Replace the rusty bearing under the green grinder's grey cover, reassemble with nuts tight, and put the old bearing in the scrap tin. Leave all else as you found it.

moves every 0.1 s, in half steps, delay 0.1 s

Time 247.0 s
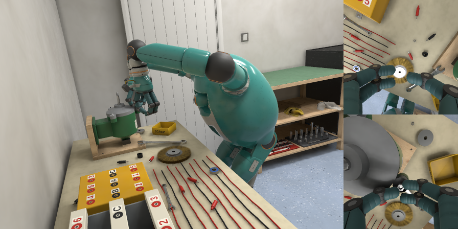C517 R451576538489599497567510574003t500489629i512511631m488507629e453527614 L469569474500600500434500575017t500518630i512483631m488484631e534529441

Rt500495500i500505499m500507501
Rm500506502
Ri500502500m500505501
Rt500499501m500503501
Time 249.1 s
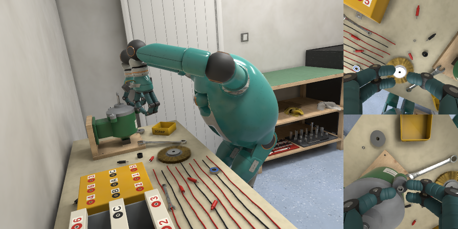C517 R449576539500600500581500441015t500483629i512516630m488515630e455522613 L469569474500600500434500575017t500518630i512483631m488484631e534529441

R493502503500598500500
R496500501500592500500t500504500i500496500m500496500
R496502501500558500500t500506499i500495500
R493504503500522500500
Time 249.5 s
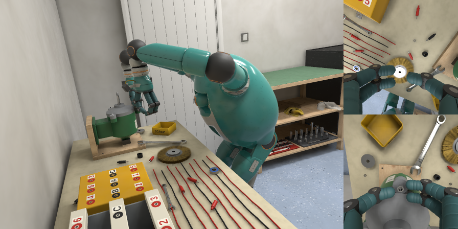C517 R449576539500600500526500403014t500484630i512515630m488515630e456519613 L469569474500600500434500575017t500518630i512483631m488484631e534529441

Rt500504500i500495500m500501501
R493506503t500498500i500495500m500501501
Ri500495500
Ri500495500
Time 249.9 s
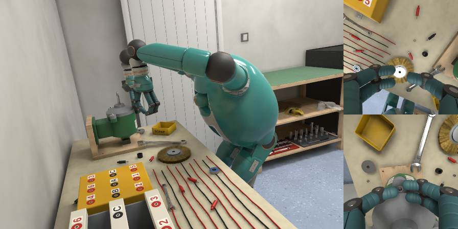C517 R449576539500600499522499402008t500487630i512510630m488515630e456519613 L469569474500600500434500575017t500518630i512483631m488484631e534529441

Rt500502499i500500499
Rt500505498i500499499m500498500
Rt500507497i500498498m500496499
R494504501502496500500t500506497i500496498
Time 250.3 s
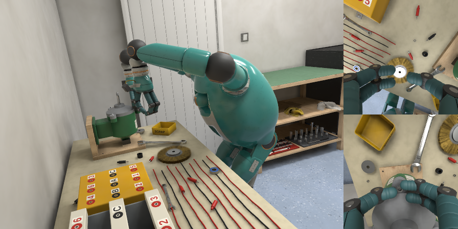C517 R449576539500600499522499402008t500486629i512508630m488515630e456519613 L469569474500600500434500575017t500518630i512483631m488484631e534529441

R494504501502476500500m500495499e500500498
R494504499500458498500i500496498m500494498
R496502499500466498500
R496500499t500504499i500495498m500498500
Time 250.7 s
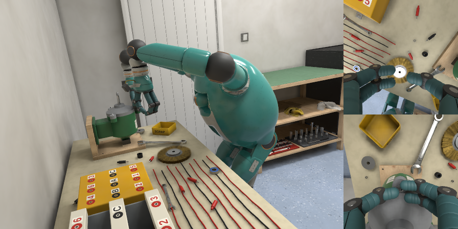C517 R449576539500600500540500408003t500489628i512507630m488511628e456520613 L469569474500600500434500575017t500518630i512483631m488484631e534529441

hold
R496498499
Rt500505498i500493497m500499500
R496498499
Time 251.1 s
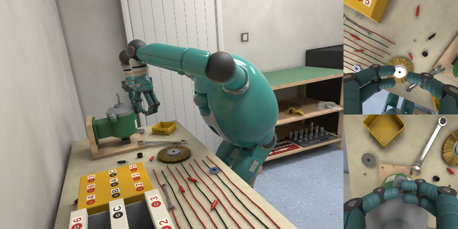C517 R449576539500600500542500409002t500489629i512508630m488510629e456520612 L469569474500600500434500575017t500518630i512483631m488484631e534529441

R496496497
R496496497
R496490497
R496484499
